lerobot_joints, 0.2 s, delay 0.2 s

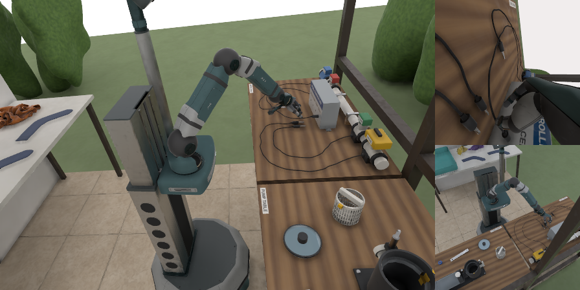R joints -44 39 99 -10 -55, 553 454 56, 64 -7 -77, 9 100 -1, 13, tips 15 27 125, 15 66 125, 6 43 74. Torso joints 547. Base. Camera 367 -790 839, -17 77 -61, 99 13 -11
{"j1.pos": -44.3, "j2.pos": 38.9, "j3.pos": 99.2, "j4.pos": -9.7, "j5.pos": -54.7, "grip.pos": 13, "thumb_x.pos": 14.9, "thumb_y.pos": 27.0, "thumb_z.pos": 124.8, "index_x.pos": 15.3, "index_y.pos": 66.4, "index_z.pos": 125.3, "middle_x.pos": 6.5, "middle_y.pos": 43.3, "middle_z.pos": 73.9, "t1.pos": 547.0, "forward.pos": 0.0, "left.pos": 0.0, "turn_left.pos": 0.0}

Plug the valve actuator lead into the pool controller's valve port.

{"j1.pos": -45.2, "j2.pos": 41.4, "j3.pos": 97.7, "j4.pos": -10.9, "j5.pos": -54.1, "grip.pos": 13, "thumb_x.pos": 14.7, "thumb_y.pos": 26.7, "thumb_z.pos": 124.8, "index_x.pos": 15.0, "index_y.pos": 66.8, "index_z.pos": 125.3, "middle_x.pos": 6.3, "middle_y.pos": 43.8, "middle_z.pos": 73.5, "t1.pos": 547.0, "forward.pos": -0.1, "left.pos": 0.0, "turn_left.pos": 0.0}
